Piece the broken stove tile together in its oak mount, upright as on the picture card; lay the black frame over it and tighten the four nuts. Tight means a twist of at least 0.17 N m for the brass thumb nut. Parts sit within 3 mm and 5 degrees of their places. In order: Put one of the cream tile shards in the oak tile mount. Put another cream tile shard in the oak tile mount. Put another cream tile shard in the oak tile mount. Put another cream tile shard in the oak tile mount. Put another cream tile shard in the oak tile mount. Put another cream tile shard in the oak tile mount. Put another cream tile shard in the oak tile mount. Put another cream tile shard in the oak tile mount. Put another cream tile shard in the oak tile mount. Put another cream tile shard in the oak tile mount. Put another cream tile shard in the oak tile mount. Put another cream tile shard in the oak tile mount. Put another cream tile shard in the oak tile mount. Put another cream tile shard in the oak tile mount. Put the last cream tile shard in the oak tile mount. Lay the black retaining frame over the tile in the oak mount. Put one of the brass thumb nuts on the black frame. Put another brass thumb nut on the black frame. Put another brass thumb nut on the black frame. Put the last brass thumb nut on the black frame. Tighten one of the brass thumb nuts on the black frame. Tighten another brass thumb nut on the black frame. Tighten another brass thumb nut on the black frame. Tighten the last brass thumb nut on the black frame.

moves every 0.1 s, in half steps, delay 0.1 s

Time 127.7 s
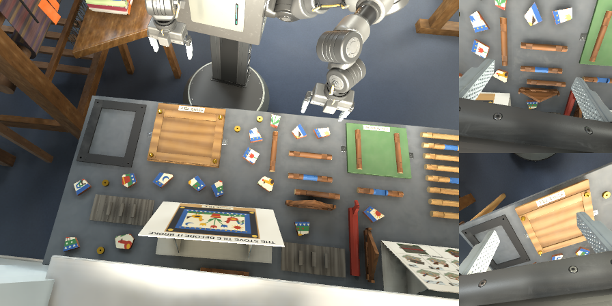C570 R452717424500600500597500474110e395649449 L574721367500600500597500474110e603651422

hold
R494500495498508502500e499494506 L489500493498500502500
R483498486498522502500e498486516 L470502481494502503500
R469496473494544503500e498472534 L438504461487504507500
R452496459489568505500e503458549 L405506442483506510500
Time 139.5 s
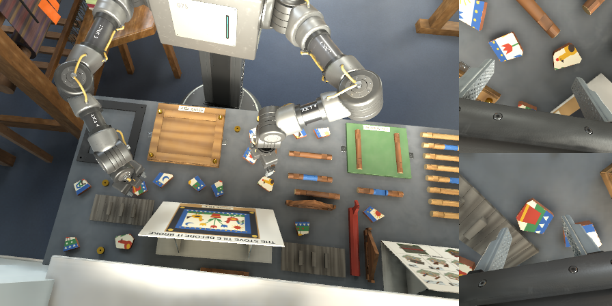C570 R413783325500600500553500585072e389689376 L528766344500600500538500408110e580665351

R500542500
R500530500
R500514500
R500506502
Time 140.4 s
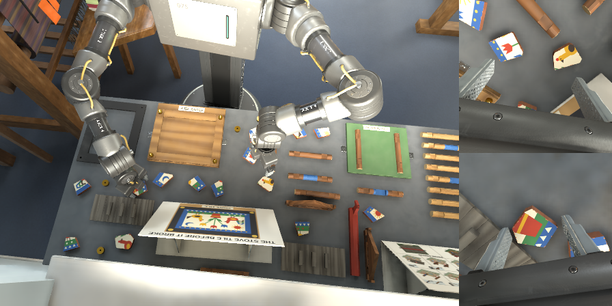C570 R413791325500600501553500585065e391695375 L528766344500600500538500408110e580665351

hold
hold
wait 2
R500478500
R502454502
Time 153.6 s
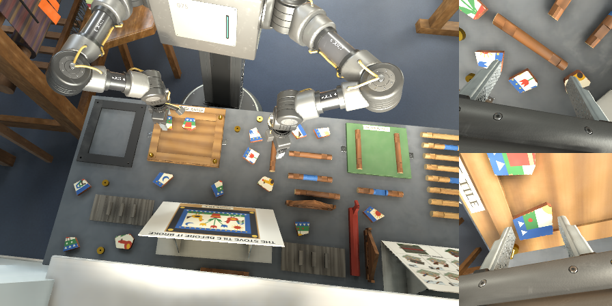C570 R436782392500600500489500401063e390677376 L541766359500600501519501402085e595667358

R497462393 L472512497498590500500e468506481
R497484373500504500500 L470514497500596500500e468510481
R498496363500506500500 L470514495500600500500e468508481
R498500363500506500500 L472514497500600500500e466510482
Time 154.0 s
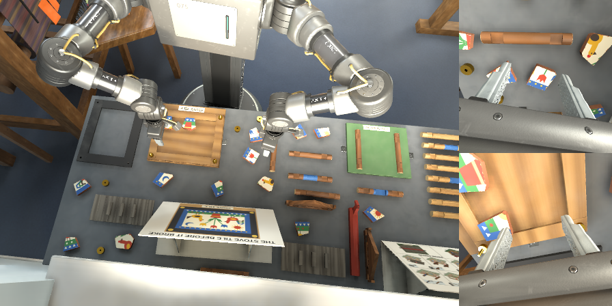C570 R435776370500600500486500401071e387668378 L536769359500600500457500409067e589668354

R496500363500506500500 L472514497500598500500e468510483
R496502365498506500500 L470514497500598502500e469510485
R498504379 L470514497500600502500e465508486
R498508399498504500500 L470514499500600500500
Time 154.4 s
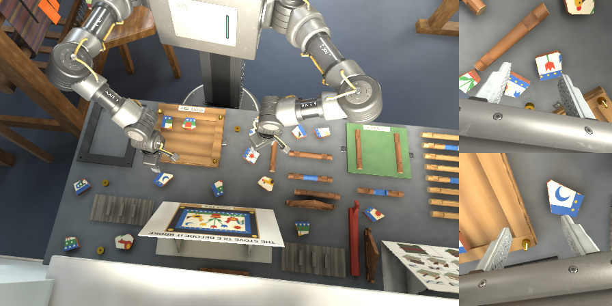C570 R434776343500600501482501402071e394670375 L530772358500600500410500456067e582670350

R498518438 L470512499500600500500
R499526472e511536493 L470512497500596500500
R499522494e500528496 L474514497500588502500
Re494514499 L478516500500574502500
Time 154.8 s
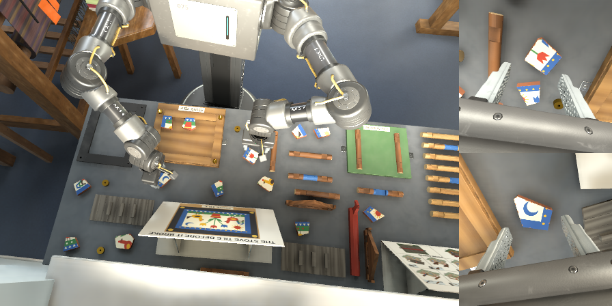C570 R434779332500600501481501402071e401676373 L524774357500600500403500522067e575672348

L488522501500548500500
L494530499500524500500
L498522500
hold
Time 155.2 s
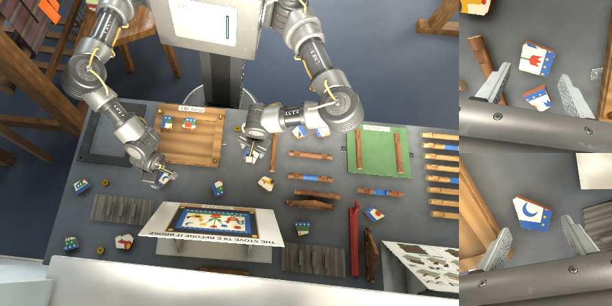C570 R434780332500600500481500402071e400678373 L522779357500600501413500550067e571675346

hold
hold
hold
R500512500
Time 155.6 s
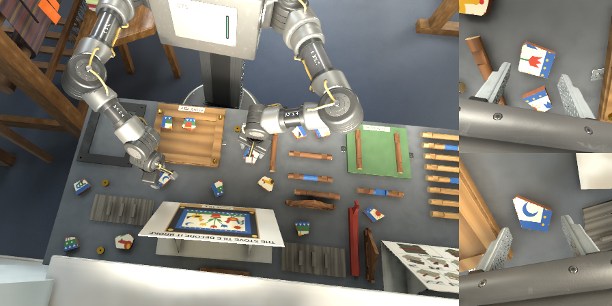C570 R434780332500600500481500402071e400678373 L522780357500600501413500550067e571676346

R500526500
R500542500
R500548498
R500542500
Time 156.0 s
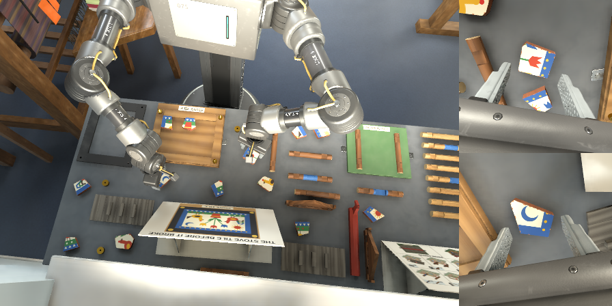C570 R434786332500600500481500402071e401681372 L522780357500600500413500550067e571676346

R500530500
R500516500 L500500500
R500506500
hold
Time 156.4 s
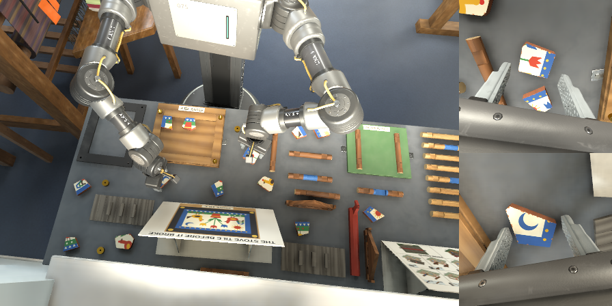C570 R434791332500600500481500402071e402686372 L522780357500600500413500550067e571676346

R500500500500500500478
hold
hold
hold
hold
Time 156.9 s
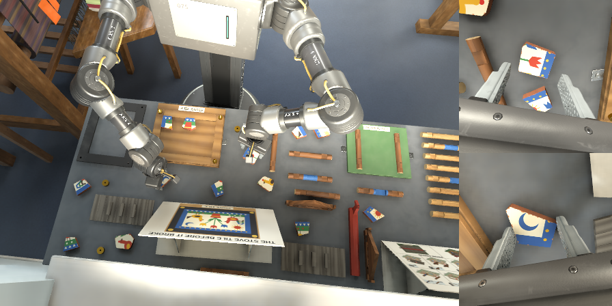C570 R434791332500600500481500402057e403686372 L522780357500600501413500550067e571676346

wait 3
R500478500
R500456504500498500500
R500424518500492500500
R501410544500484500500
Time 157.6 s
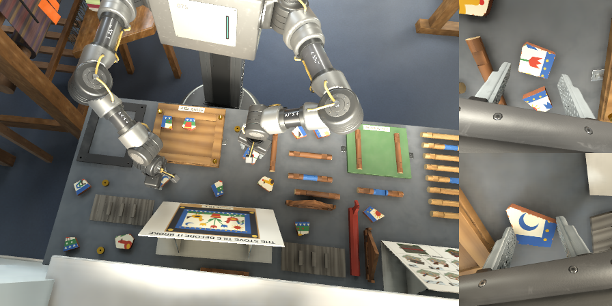C570 R434787332500600500481500402057e402683372 L522780357500600501413500550067e571676346

R500424580500470500500
R500458615502456500500
R501486627502452500500
R502502621502454500500
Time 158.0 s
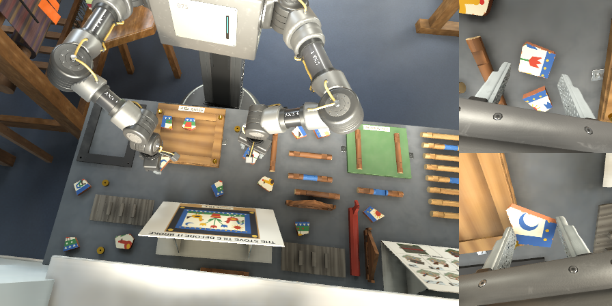C570 R434774346500600499500499400057e392670376 L522780357500600501413500550067e571676346

R502522595502464500500
R502538562502476500500
R501544532502488500500
R501540512
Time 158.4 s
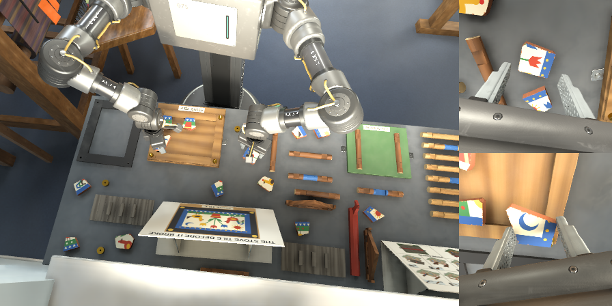C570 R435777365500600500525500403057e388670377 L522780357500600500413500550067e571676346

R500526502
hold
hold
hold
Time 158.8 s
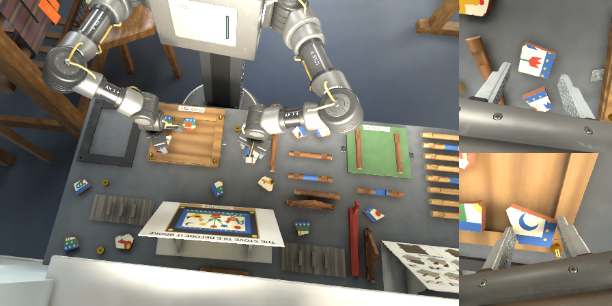C570 R435783366500600500527500404057e388675376 L522780357500600501413500550067e571676346

hold
R500502502
R500504502
R500508502e504500498
R500508500
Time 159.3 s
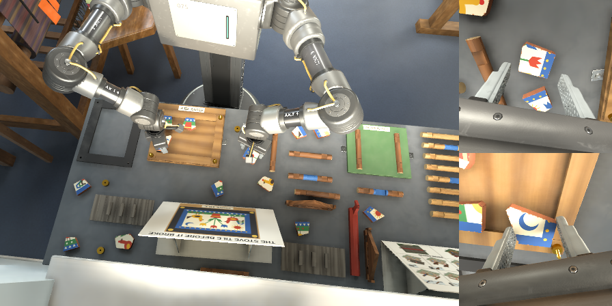C570 R435783367500600500527500404057e388675376 L522780357500600501413500550067e571676346

R500510500
R500510500
R500510500
R498510498
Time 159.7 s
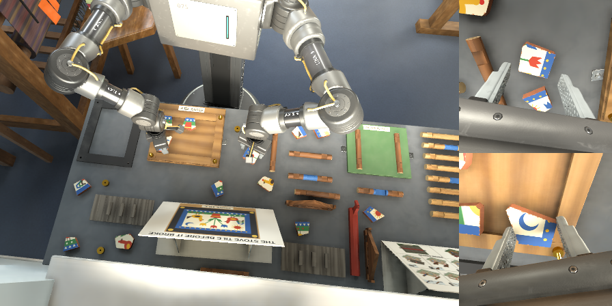C570 R435785367500600500527500404057e389676376 L522780357500600501413500550067e571676346

R498508498e492516501
R498506498e486520503
R498504500e488522503
R498504500500500500514
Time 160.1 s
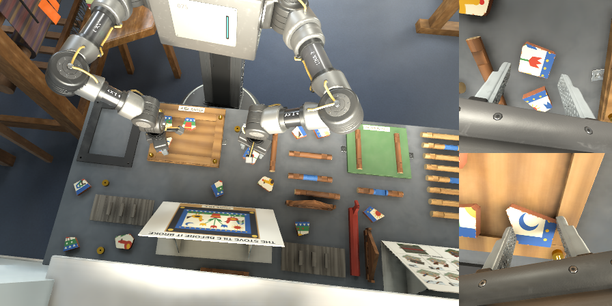C570 R434787366500600500527500404057e388679376 L522780357500600501413500550067e571676346

R500502500500500500507
R500502500
hold
hold
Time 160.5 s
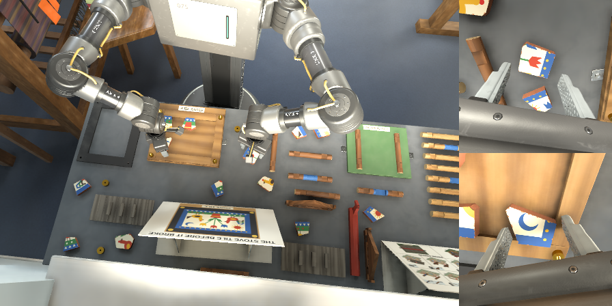C570 R434787366500600500527500404068e387681376 L522780357500600500413500550067e571676346

hold
hold
hold
R498478500 L500512500
R492454501 L498526500
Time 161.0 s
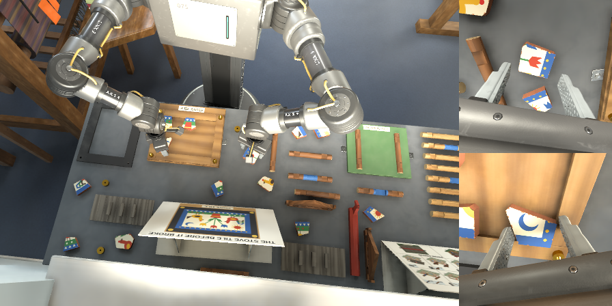C570 R434787366500600500527500404064e387681376 L522780357500600500413500550067e571676346

R463432508500508500500 L498542500
R428428517500516500500 L500548500498502500500
R389440525500524500500 L500542502
R368460529500528500500 L498530502500500500478
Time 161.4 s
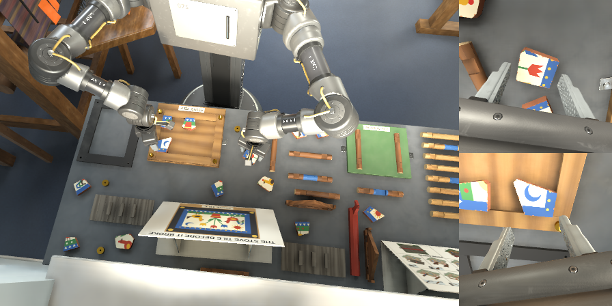C570 R425774368500600500520500402064e379672381 L522788357500600500414500550067e570682345

R360472532500530500500e380476588 L498516500
R362474532500530500500e383488599 L500506500
R376476529500528500500e397502598
R393480525500524500500
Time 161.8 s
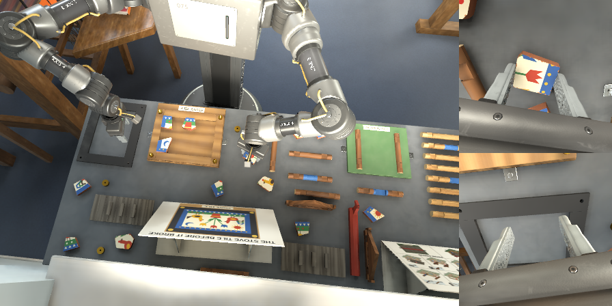C570 R398768374500600500500500400064e355667398 L522791357500600500413500550054e570686345

R420484518502518500500
R447488511502512502500
R475494505
R492498503
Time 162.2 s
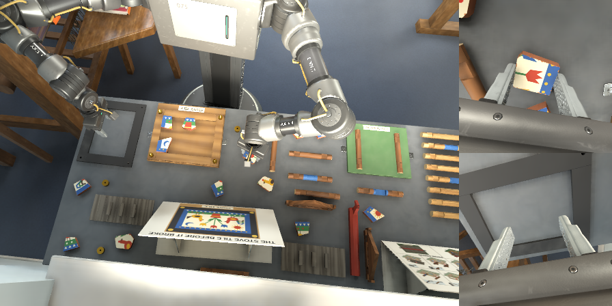C570 R383766378500600500488500401064e343667412 L522791357500600500413500550054e570686345

R500500500500500500500
R500500500
hold
L500488500
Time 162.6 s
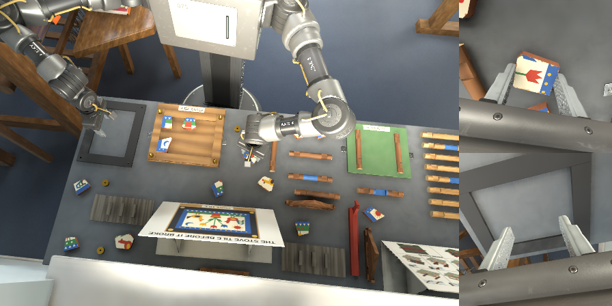C570 R383765378500600500488500401064e342667413 L522791357500600500413500550054e570686345

R500500500 L500468500
L490438501500492500500e490446501
L470410503500476500500e474424499
L441412506500450500500e448426495
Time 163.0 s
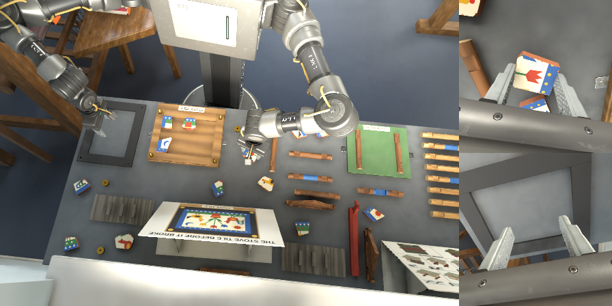C570 R383766378500600500488500401064e342667413 L520783357500600500412500547054e570681345

L411444509500424500500
L390480513500408500500
L382496512500400500500
L382498512500398500500
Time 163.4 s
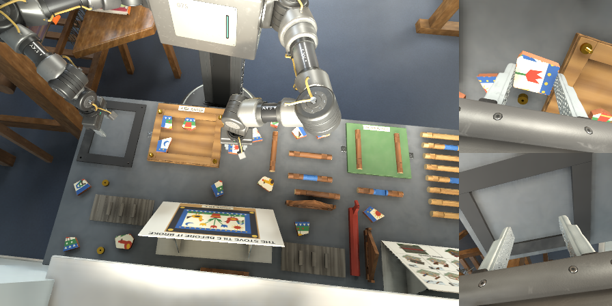C570 R383766378500600500488500401064e342667413 L503773359500600500400500496054e555672343

L384500512500398500500
L384498514500400502500e393514509
L384500514500398502500e394514515
L386500512500402502500
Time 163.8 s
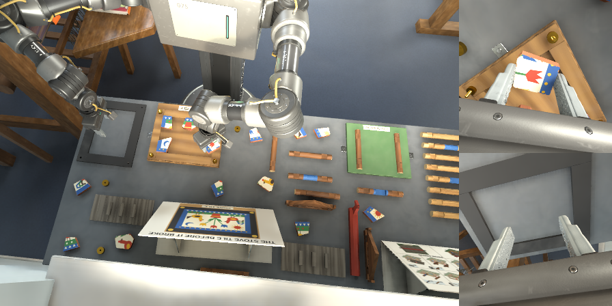C570 R383765378500600500488500401064e342667413 L479773362500600500426500433054e532675344

L392500511500406502500
L409510509500420500500
L429528507500438502500
L457542506500460502500
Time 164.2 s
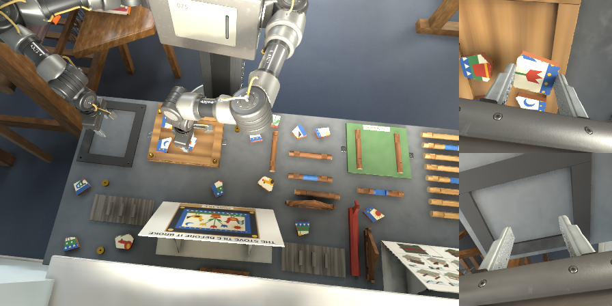C570 R383766378500600500488500401064e342667413 L459775364500600500477500403054e514679348

L482544502
L496532500
L502516500500500500500
hold
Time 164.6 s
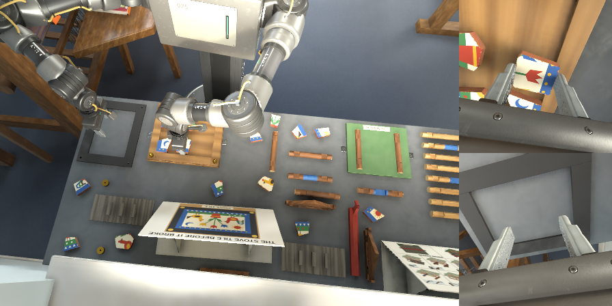C570 R383766378500600500488500401064e342667413 L455782364499600500489500401054e509687350

hold
hold
L500500498
L500502498
L500506500
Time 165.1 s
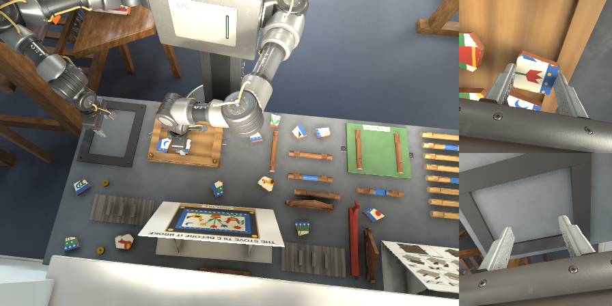C570 R383766378500600500488500401064e342667413 L455782364499600500489500401054e508687350

L500508500
L500510500
L500510500
L502510500
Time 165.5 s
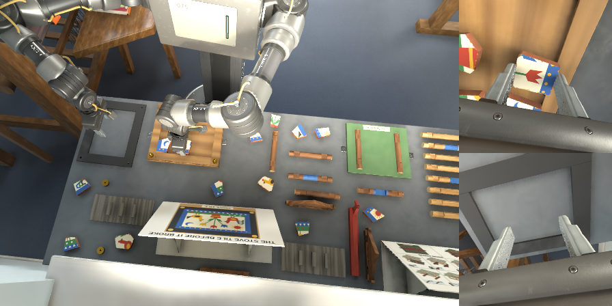C570 R383766378500600500488500401064e342667413 L455784364499600500489500401054e508689350

L502510500
L500508500
L500508498
L500506498
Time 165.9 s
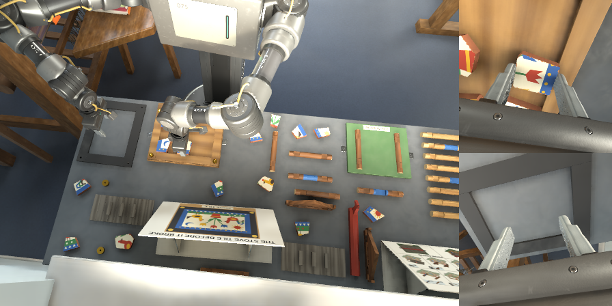C570 R383766378500600500488500401064e342667413 L455786364499600500489500401054e508690350

L500506498
L500504498500500500515
L500504498500500500507
hold
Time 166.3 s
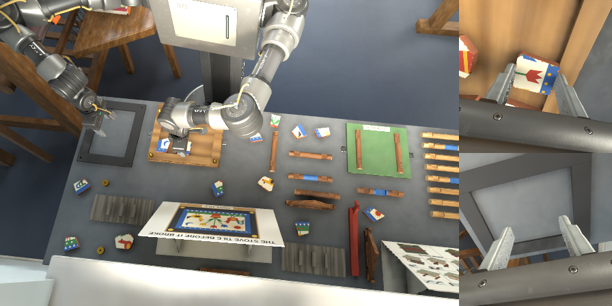C570 R383765378500600500488500401064e342667413 L455787364500600500490500401055e508691350

hold
hold
hold
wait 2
L500480500e498476500
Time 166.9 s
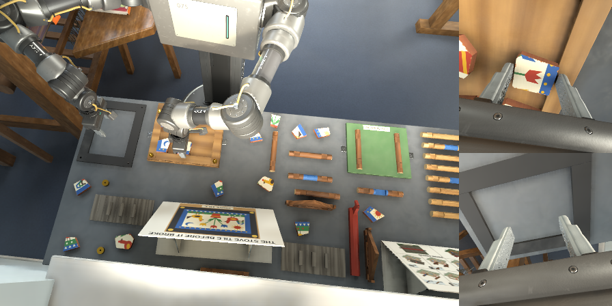C570 R383766378500600500488500401064e342667413 L455787364500600500490500401061e508691350

L505458494e507464495
Re498502502 L527440475500496500500e534450485
L553438451500492500500
L576452423502490500500
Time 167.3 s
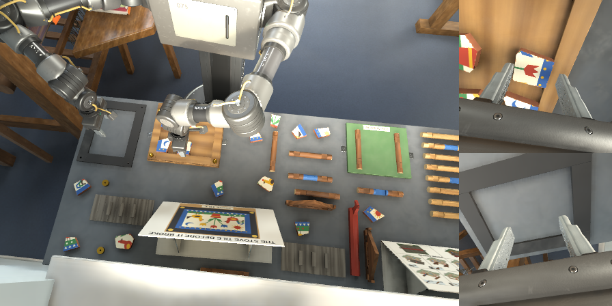C570 R382766378500600500488500401064e342667413 L457781362500600500490500400061e510686349

L594476409502490498500
L600490404502488498500
L596492405502488498500
L587492415502490498500
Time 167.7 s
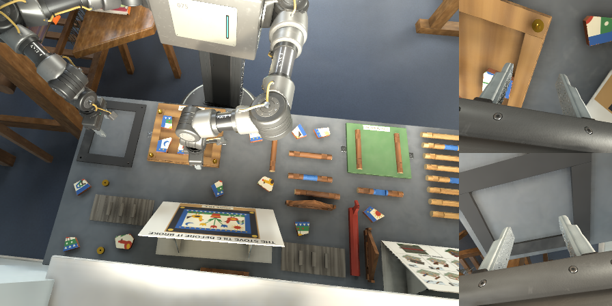C570 R383766378500600500488500401064e342667413 L474774345500600501497501400061e529680344

L574494427500492500500e561488496
L554496447500494500500
L536496465500494500500
L518498482
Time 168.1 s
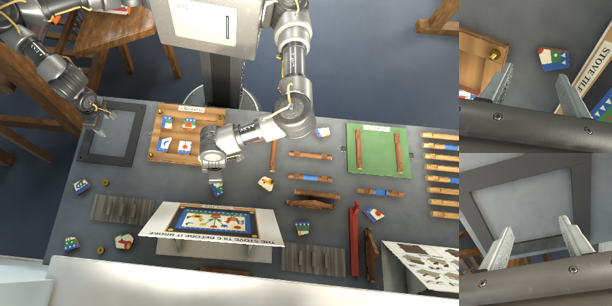C570 R383766378500600500488500401064e342667413 L489773331500600502503502400061e542678342

hold
hold
hold
R487500511500506500500 L500480500
R469500523500512500500 L502456498
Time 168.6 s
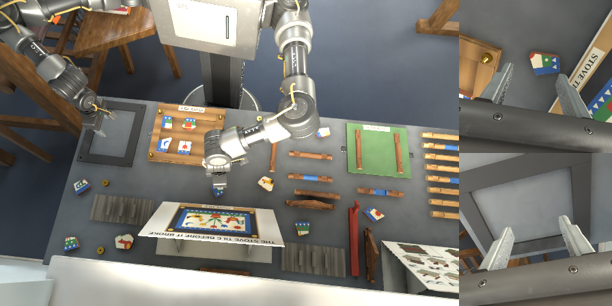C570 R383766378500600500488500401064e342667413 L491773328500600502505502400061e544678342

R442500540500522500500 L509424493
R420500554500532500500 L524406486e521424512
R405500565500538500500 L558416468500502500500
R402500568500538500500e452514614 L592448451
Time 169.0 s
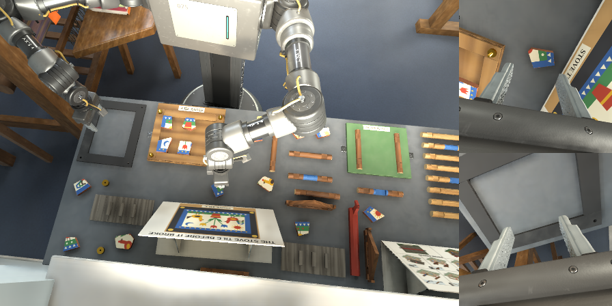C570 R372766385500600500474500403064e335669424 L493760327500600502505502400061e547668344

R411500561500534500500 L615478437500502500500
R427498549500528502500 L622494432498502500500
R446500537500520502500 L623500434498504500500
R463500524500514500500 L619500434e559496514
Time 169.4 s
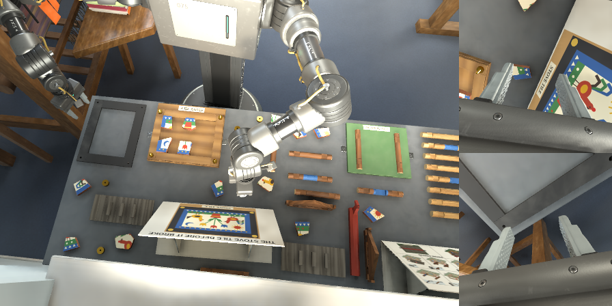C570 R355766397500600500452500412064e327673445 L513753315500600502503502400061e561663346

R480502514500508500500 L619500434
L619500434498502500500
L621502434
L622502432498502500500
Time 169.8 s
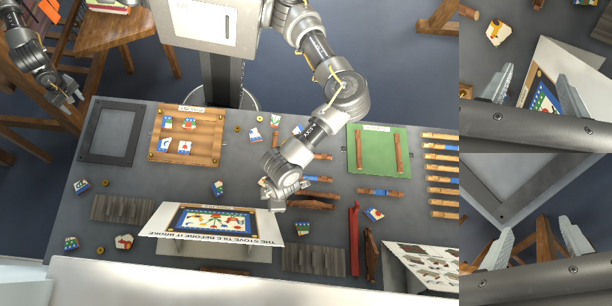C570 R350766400500600499446500416064e326675452 L537753302500600501502501400061e572663348

L619506434498502498500
R500500500 L611516439498504498500
L583554452
L551594471e482588482
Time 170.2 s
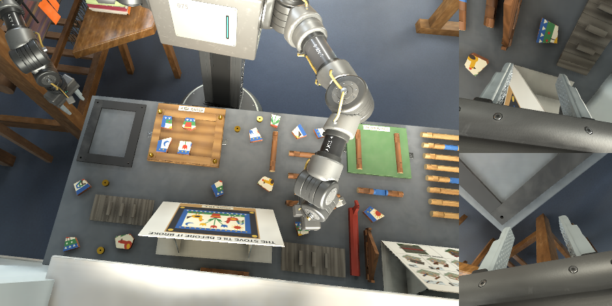C570 R350766400500600499447500415064e326674451 L560754289500600501500501400061e573668348

L524612486
L509602495
L498576500e486564497
L496548502
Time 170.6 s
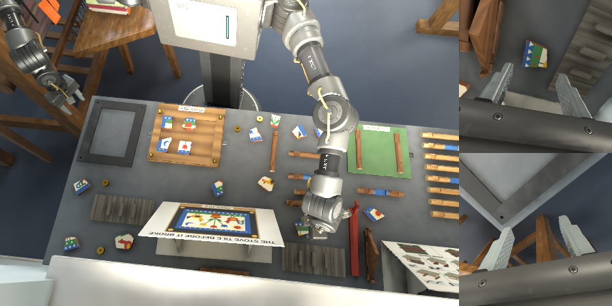C570 R350766400500600500447500415064e326674451 L568773285500600501499501400061e569684345

L498524500
hold
hold
L500500502
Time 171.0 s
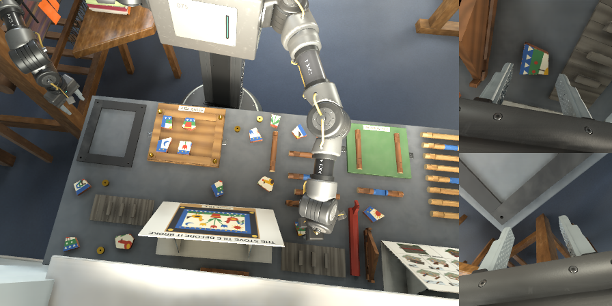C570 R350766400500600500447500415064e326674451 L567780285500600500499500400061e568690344

hold
hold
L502512500
L502526498
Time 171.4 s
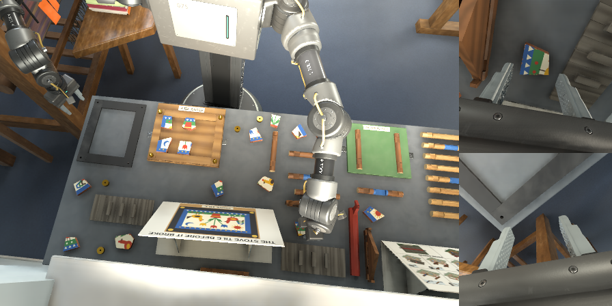C570 R350766400500600500447500415064e326674451 L567780285500600500499500400061e568690345

L502542500
L500548498
L500544500
L500532500
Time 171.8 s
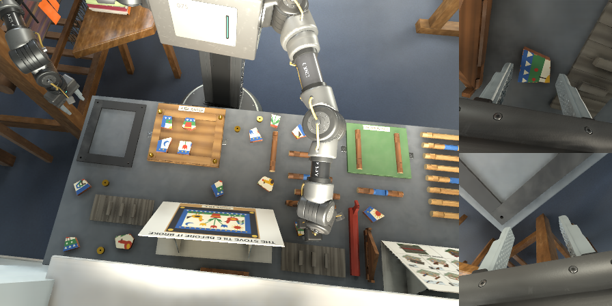C570 R350766400500600500447500415064e326674451 L567787285500600500499500400061e565695344

L500516500
hold
hold
L500500500500500500479
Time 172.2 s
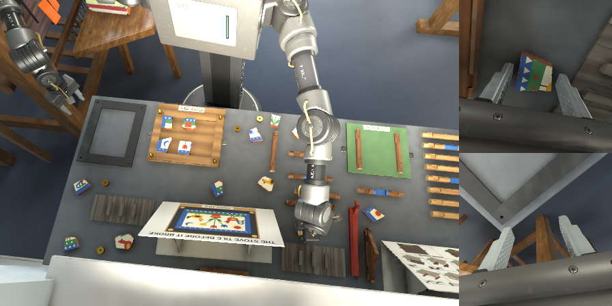C570 R350766400500600500447500415064e326674451 L568791285500600500499500400061e563699344

hold
hold
hold
hold
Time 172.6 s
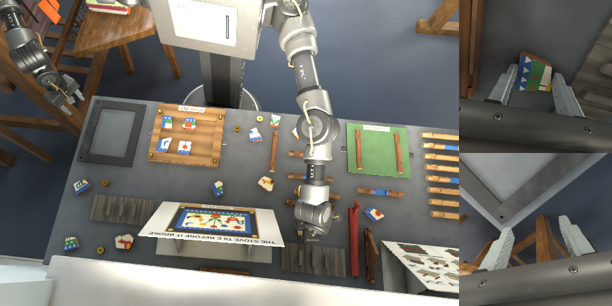C570 R350766400500600500447500415064e326674451 L567791285500600500499500400048e563699344

hold
L502478500500500500490
L500454500
L498414502
L491392509
L466392533
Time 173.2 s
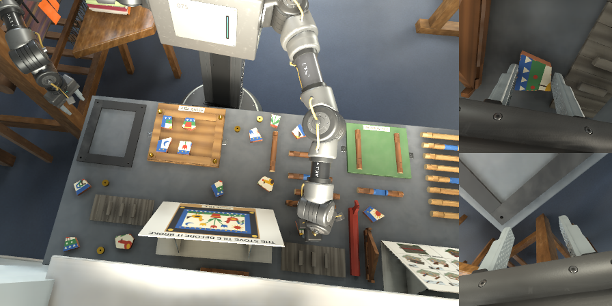C570 R350766400500600500447500415064e326674451 L567783285500600500499500400048e567692344

L436416560502502502500e570424523
L411452581e560448524
L398482590504502502500e535472516
L391500597506502503500e513484507
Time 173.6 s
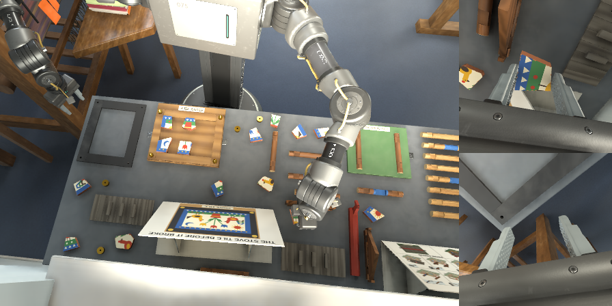C570 R350766400500600500447500415064e326674451 L557766295500600499498499400048e580677348

L390498595e496486500
L391502599504502504500e488492497
L391502597504504504500
L389502597e461494486
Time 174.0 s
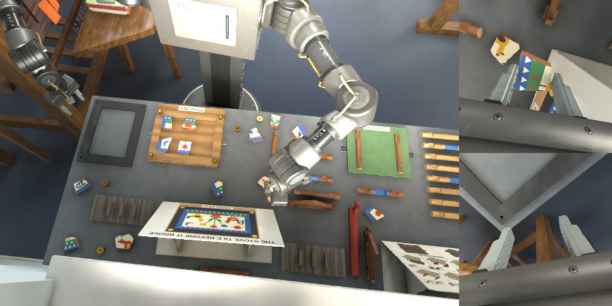C570 R350766400500600500447500415064e326674451 L536765314499600501497501400048e581674349

L389502597506502503500e442482482
L389502599506502503500
L391502597504504502500
L391502597504504502500
